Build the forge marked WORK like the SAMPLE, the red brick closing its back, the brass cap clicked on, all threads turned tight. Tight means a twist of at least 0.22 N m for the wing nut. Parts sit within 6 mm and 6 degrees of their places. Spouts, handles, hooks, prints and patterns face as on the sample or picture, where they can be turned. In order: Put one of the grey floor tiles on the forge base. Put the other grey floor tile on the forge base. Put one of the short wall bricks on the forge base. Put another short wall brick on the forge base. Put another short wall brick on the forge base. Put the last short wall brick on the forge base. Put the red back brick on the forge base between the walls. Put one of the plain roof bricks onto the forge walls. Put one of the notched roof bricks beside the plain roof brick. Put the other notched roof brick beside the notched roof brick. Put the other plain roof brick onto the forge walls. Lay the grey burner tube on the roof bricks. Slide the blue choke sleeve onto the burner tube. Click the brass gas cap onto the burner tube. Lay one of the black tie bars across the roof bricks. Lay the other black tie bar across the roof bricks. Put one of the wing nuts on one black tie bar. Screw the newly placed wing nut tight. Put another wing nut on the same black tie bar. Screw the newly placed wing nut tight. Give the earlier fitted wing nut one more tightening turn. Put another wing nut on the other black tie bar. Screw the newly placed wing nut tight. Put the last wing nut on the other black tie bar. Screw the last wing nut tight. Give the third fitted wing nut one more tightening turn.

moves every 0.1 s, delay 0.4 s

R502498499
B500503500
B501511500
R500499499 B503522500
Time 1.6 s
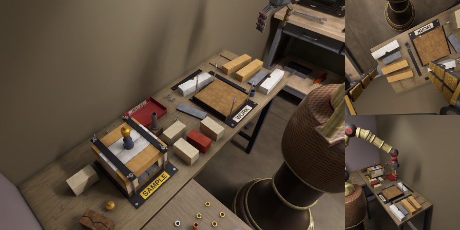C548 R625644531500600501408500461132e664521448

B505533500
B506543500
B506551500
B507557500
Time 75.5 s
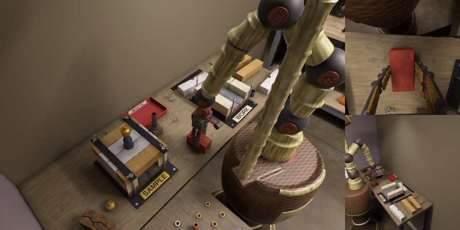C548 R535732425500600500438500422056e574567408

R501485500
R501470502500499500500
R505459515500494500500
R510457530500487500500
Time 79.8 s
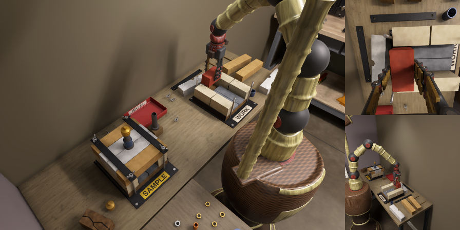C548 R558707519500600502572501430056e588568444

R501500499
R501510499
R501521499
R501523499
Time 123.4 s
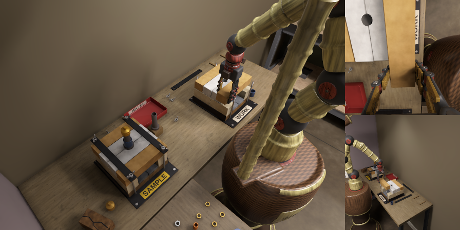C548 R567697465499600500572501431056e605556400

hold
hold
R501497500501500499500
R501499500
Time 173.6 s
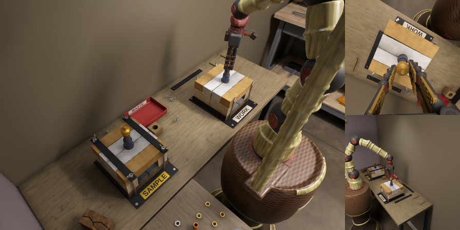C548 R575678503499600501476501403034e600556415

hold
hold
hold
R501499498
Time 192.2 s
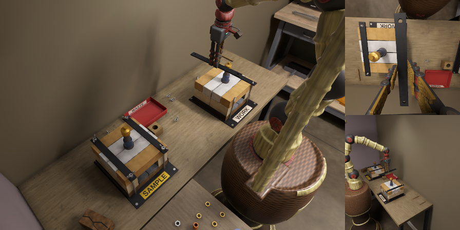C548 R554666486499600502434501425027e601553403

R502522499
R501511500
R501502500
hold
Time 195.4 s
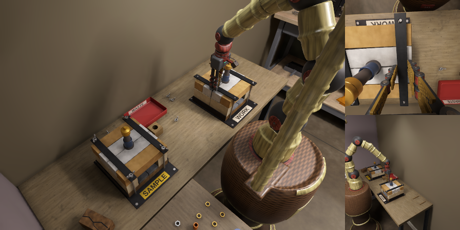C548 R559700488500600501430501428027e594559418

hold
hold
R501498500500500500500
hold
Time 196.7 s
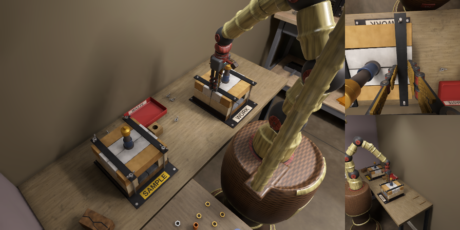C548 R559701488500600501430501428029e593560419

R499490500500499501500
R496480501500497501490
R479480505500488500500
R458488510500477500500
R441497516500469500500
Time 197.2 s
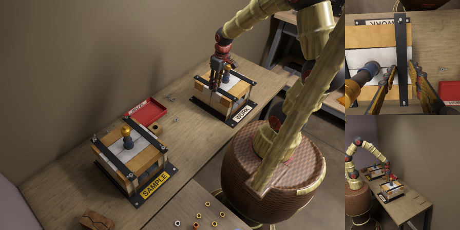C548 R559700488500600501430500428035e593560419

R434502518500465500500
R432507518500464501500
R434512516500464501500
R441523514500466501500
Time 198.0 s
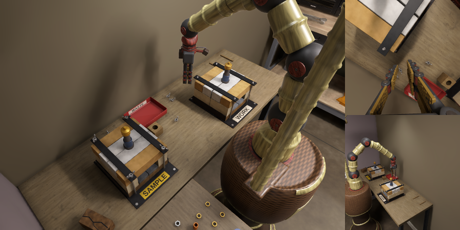C548 R519699499501600500497500400025e575566432

R494540502501495502500
R499533500
R501527500
R501516500
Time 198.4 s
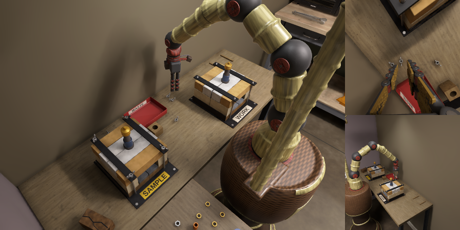C548 R504717503500600500526500403025e560579443

hold
hold
hold
hold
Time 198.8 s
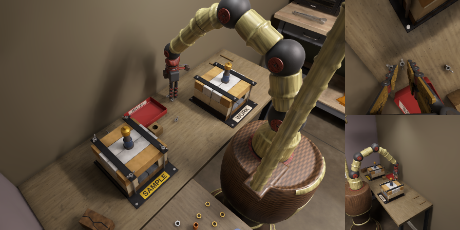C548 R502731504499600501528501404025e555587448

hold
R502499501
hold
hold
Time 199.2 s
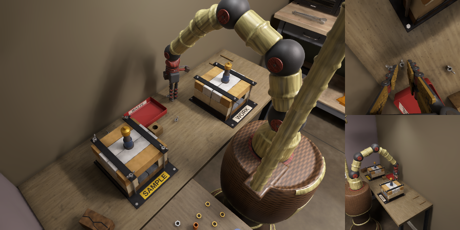C548 R502731503499600501528501404025e554588448

hold
R501507500
R501516500
R501519500500501500500
R501513500
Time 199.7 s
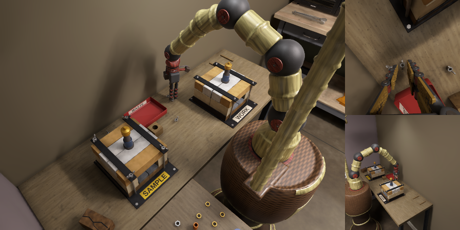C548 R502731504499600501528501404025e555588448

R501506500500500500500
hold
hold
R502498499500500500481
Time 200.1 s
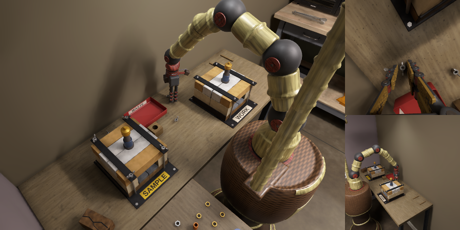C548 R502738504499600501527501404025e553592450

hold
hold
hold
hold
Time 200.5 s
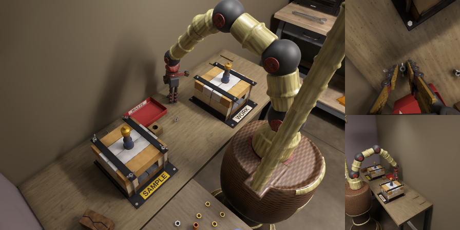C548 R502739504499600501528501404025e552593451

R501498500
hold
hold
hold
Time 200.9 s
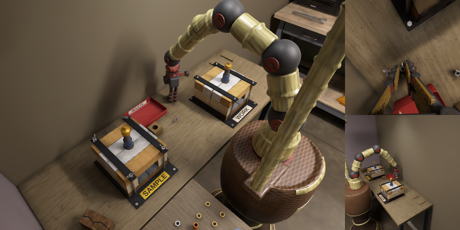C548 R502739504499600501528501404015e552593451

hold
R501485500
R501470500
R501453500
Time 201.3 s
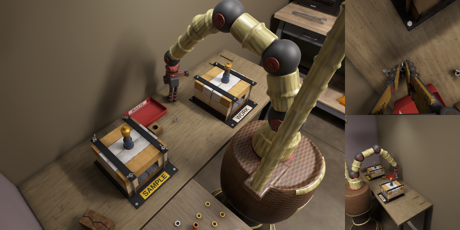C548 R502739504500600501528501404014e552593451

R503446500
R509443505500498500500
R518446509499495500500
R529452516499492500500
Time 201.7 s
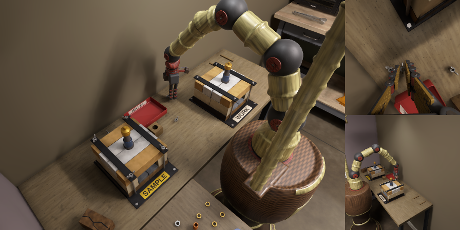C548 R502731504499600501528501404013e554589449

R539459520499490500500
R545467523500488499500
R548472525500487499500
R549476526500486499500
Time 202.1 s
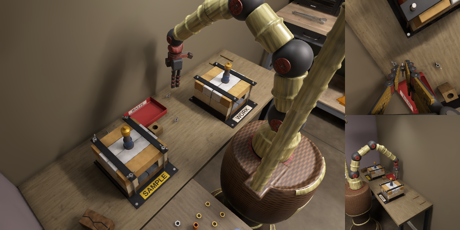C548 R507709506499600501532501405013e562578443

R551478527500486499500
R552482527501486499500
R552484526501485499500
R551487526501485499500
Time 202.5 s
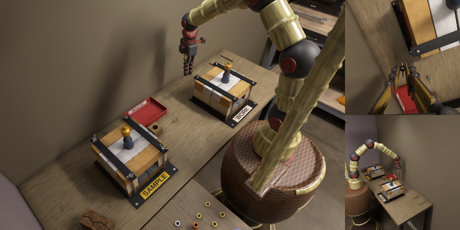C548 R525696516498600500548501412013e573571441

R548490525500486499500
R543497522500488499500
R536504519501490500500
R525511512501493500500
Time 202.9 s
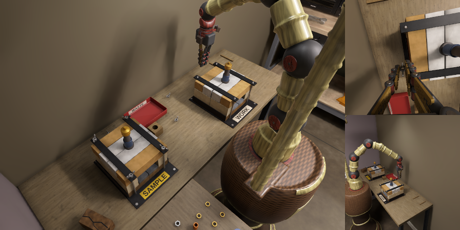C548 R546689527499600501565501424013e583568443

R514515506
R505511501500499499500
hold
hold
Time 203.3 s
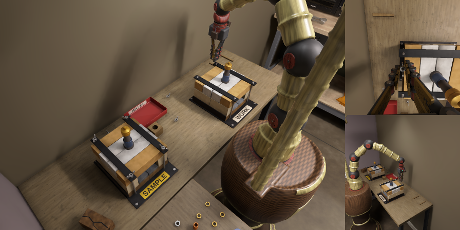C548 R563690536498600501577502436013e590568447

hold
hold
hold
R499499498
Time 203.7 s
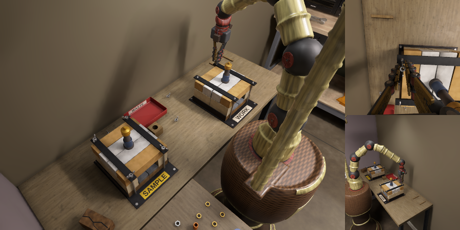C548 R565694537499600500578501437013e590570450

R499498497
R499498497
hold
hold
hold
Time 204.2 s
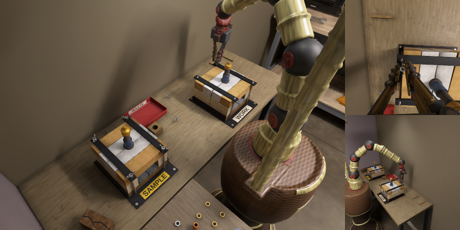C548 R565694537499600500578501437013e590570450

R503500503
R506502507
R507503509
R506503507501500500500
R504502504
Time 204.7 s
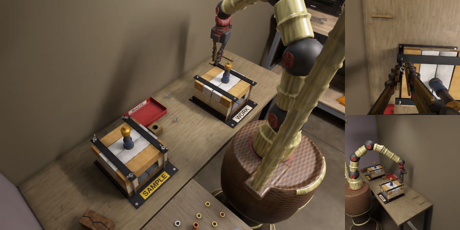C548 R565694536499600500578501437013e590570449

R501503500
R500504498
R500504498
R500504498
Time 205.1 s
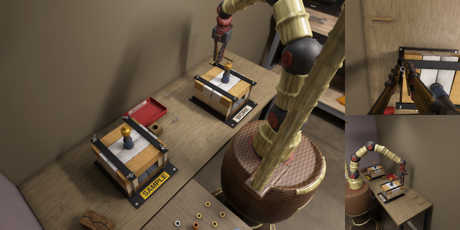C548 R567695540499600500578501437013e591572452

R500503499
R500502498
hold
hold
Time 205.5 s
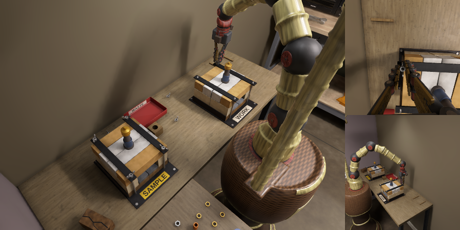C548 R567698540499600501578501437013e591573453

R500501499500523500500
R500501499500547500500
R500501499500559500500
R500501499500561500500
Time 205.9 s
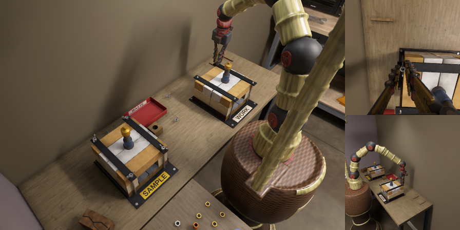C548 R567698540499600501578501437013e591573454

R500501499500561500500
R500501499500561500500
R500501500500560500500
R500501500500560501500
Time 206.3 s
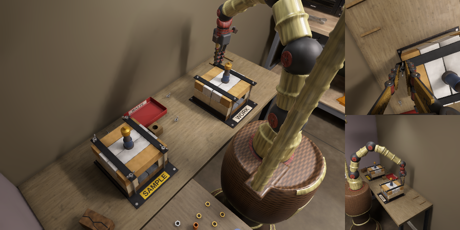C548 R567698540499600501536501407013e590573454

R500501500500561501500
R500501500500561501500
R500501501500561500500
R500501501500561500500
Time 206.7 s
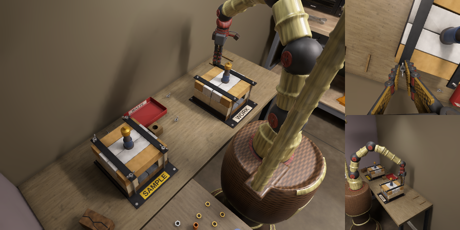C548 R567698540500600501453501412013e590573454

R500501501501560500500
R500501501501560500500
R501501501501561500500
R501500501501561500500
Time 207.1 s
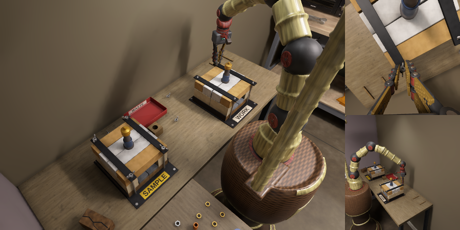C548 R567698540500600500402500478013e590573454

R501500501501561500500
R501499501501561500500
R502499501501561500500
R502498501501560500500
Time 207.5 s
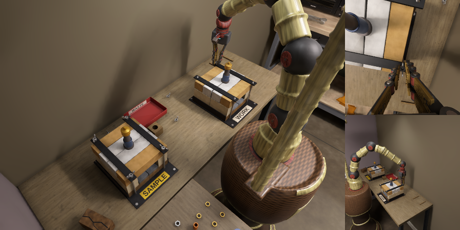C548 R567698540500600500419500559013e590573454

R502497500501560500500
R502497500501561500500
R502496500501561500500
R502496500500557500500
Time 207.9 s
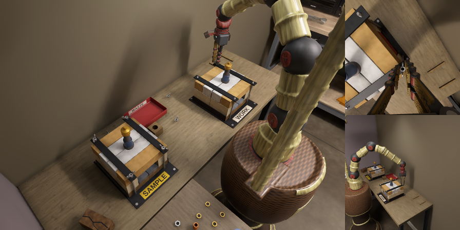C548 R567698540500600500492500600013e590573454

R502495499500537500500
hold
hold
hold
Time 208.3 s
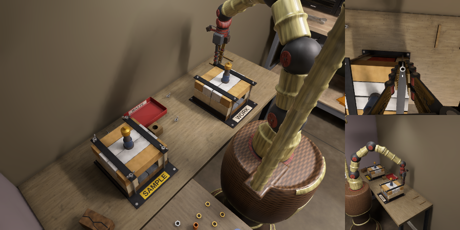C548 R567699540500600501570500571013e590573454

R501498498
hold
hold
hold
R501498498500500500532
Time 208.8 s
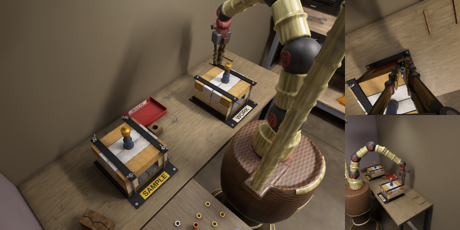C548 R567699540499600501589500546013e591573453

hold
hold
hold
hold
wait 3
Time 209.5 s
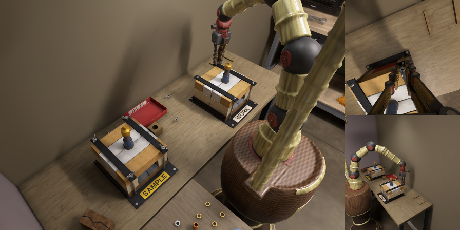C548 R567699540499600501589500546013e590573453

hold
hold
R500497499500491500500
R501496499501468500500
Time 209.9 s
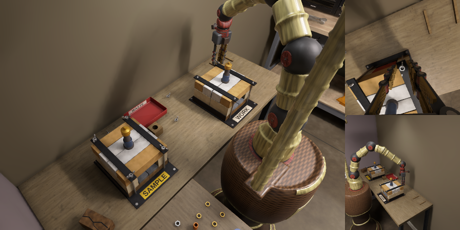C548 R567698540499600501589500546037e591573453

R501496499501448500500
R501497499500439500500
R500498499500437499500
R500499499500437500500
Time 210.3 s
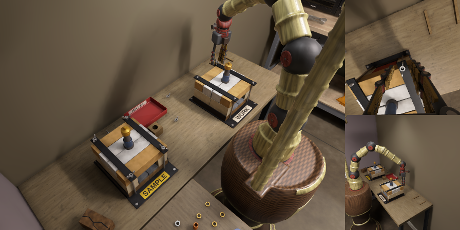C548 R567698540499600501587500549045e590573454

R499499498500437500500
R500498498501437500500
R500498498501437500500
R500498498500438500500
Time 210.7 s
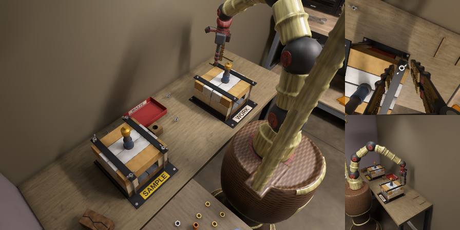C548 R567698541500600501524499597045e591573454

R500499498500438500500
R500499499500437500500
R500498499500437500500
R500498499501437500500
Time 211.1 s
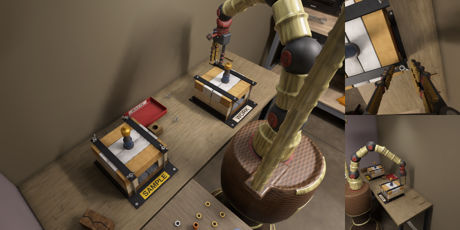C548 R567698540499600501439499579045e591573453

R500498498501437500500
R501499498501437500500
R500498499500438499500
R500499499500438499500
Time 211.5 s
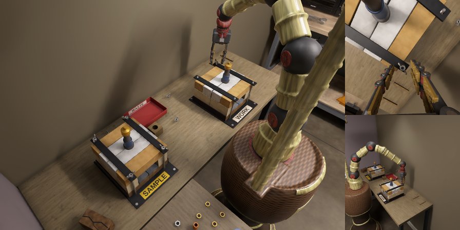C548 R567698540499600501400499502045e590573454

R499499499500437500500
R500499498500437500500
R500498498501437500500
R500497498501437500500
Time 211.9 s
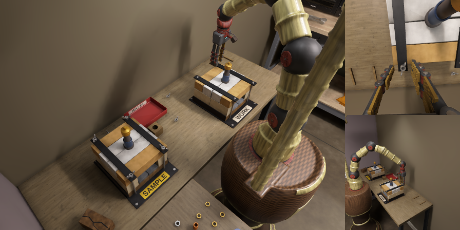C548 R568698540499600501436500423045e591573454

R500498498500437500500
R500498499500438500500
R500499499500438500476
R500498499501437500500
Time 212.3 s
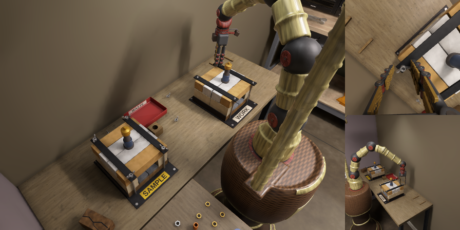C548 R567698541500600501521501402045e590573454

R500498498501446500472
R500498498500470500500
R500499498500490500500
hold
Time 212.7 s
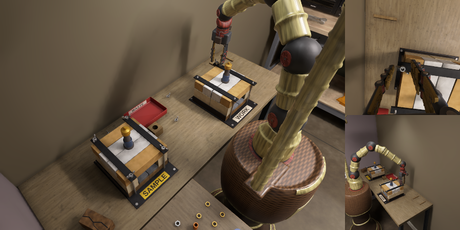C548 R567698541500600501589501455045e590573454

hold
hold
hold
hold
